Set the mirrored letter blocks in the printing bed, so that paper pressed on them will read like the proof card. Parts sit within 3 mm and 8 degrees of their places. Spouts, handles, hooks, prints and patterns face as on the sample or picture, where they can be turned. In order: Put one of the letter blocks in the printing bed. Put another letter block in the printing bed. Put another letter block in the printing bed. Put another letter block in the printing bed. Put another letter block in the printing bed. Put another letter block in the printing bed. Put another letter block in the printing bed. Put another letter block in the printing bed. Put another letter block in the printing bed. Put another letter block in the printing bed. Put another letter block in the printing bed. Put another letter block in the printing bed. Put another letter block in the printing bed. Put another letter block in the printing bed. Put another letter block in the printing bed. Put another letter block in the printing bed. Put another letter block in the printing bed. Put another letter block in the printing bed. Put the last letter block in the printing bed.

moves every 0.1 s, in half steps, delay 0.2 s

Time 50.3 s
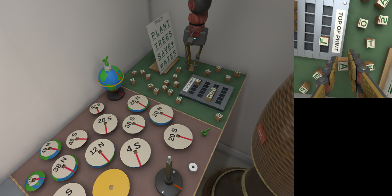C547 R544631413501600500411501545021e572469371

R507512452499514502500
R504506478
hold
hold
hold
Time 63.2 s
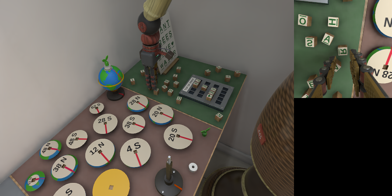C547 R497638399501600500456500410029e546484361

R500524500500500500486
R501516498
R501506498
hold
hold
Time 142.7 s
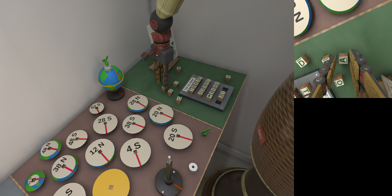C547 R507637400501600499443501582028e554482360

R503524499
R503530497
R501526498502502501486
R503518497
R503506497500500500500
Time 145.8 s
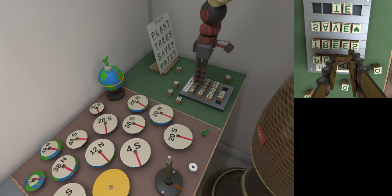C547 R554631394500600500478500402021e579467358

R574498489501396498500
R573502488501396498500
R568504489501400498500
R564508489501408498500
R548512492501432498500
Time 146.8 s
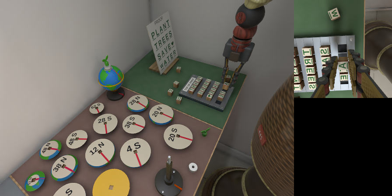C547 R578634391501600500582499443021e591465361

R501520498499498502500
R501526498
R500520500
R501518498
R501514496502500501510
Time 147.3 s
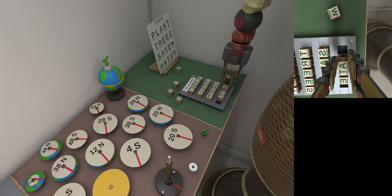C547 R578639391500600499583499444021e590470365

R503510497502500501507
R503504499
R501500498
R501498498
hold
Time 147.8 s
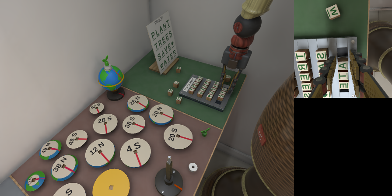C547 R578642391500600500583500444031e590472366

hold
hold
hold
R501480498
R505464504500498500500
R521464535500482500500
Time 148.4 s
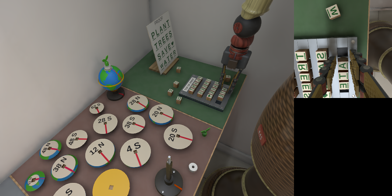C547 R578641391500600500583500444028e590471365

R539480568500464500500
R548494590500456500500
R545500585499458497500
R529500553501474498500
hold
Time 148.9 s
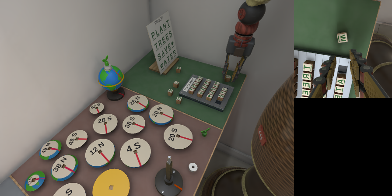C547 R587637409500600499596500472028e598470371

R502496494503498499500
R500494494
hold
R502500501
R500512500
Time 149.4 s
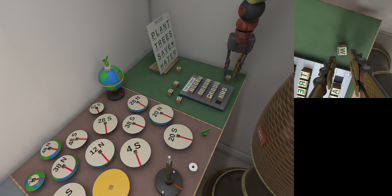C547 R588637410501600500597499474028e598471372

R501524498
R500530496
R501526496500500500486
R501516496
R501506498
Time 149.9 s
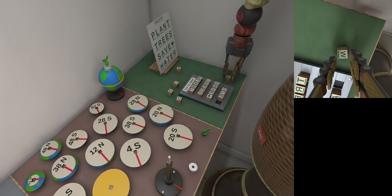C547 R588644410501600499596499474028e597476375

R501502496
hold
hold
hold
hold
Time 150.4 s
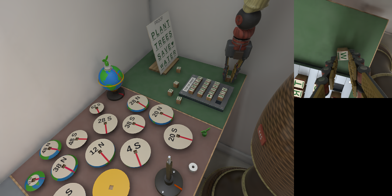C547 R588645410501600499596499474022e597477376

R501496498500500500492
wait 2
R503476499
R503456497500502500500
R501444496502512501500
R498448493500528500500
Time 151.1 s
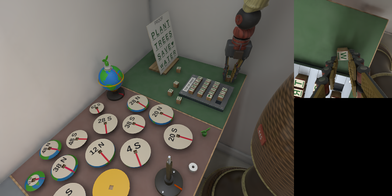C547 R588641410501600500596499473021e598473374

R496456492499554502500
R496468488499576502500
R497480486499592502500
R495488485500600500500
R495494485500602500500
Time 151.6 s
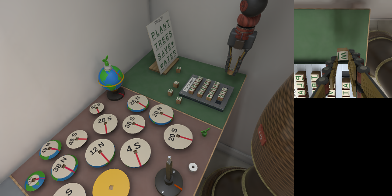C547 R587631407500600500569500428021e599466368

R495498483500602500500
R495498483499602502500
R495496483499602502500
R495496485499602502500
R495496483500602500500
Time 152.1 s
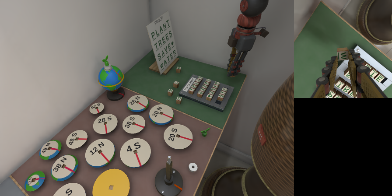C547 R585631404500600500494500400021e597465367

R495498483500602500500
R495496485500604500500
R495496485500604500500
R495496483500602500500
R495500483499602502500
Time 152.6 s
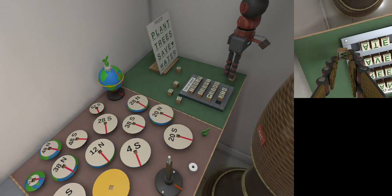C547 R583631400500600500411500453021e596464365

R495502483499602502500
R495504483499598502500
R495506485500590500500
R498510489500568500500
R498512493500542500500
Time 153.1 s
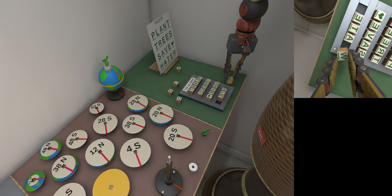C547 R582632397500600500405500532021e594464365

R500506496500520500500
hold
hold
hold
R503512499501502503500
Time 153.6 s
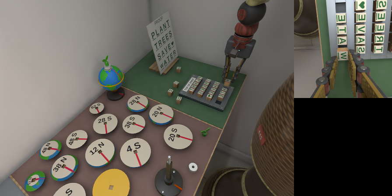C547 R581634396501600499417501556021e593465366

R501524498
R501528498
R500522500502500501500
R501518498
R501514496502500501510
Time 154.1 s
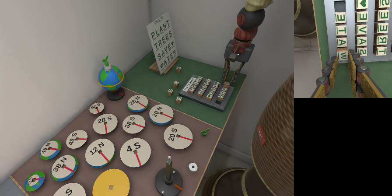C547 R581640396500600500418500557021e592470369

R501508496502500501508
R501510498
hold
hold
hold
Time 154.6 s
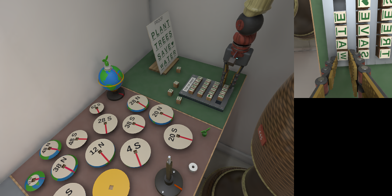C547 R581643396499600500418499557029e592473370

hold
R503496497
hold
hold
hold
R501480498
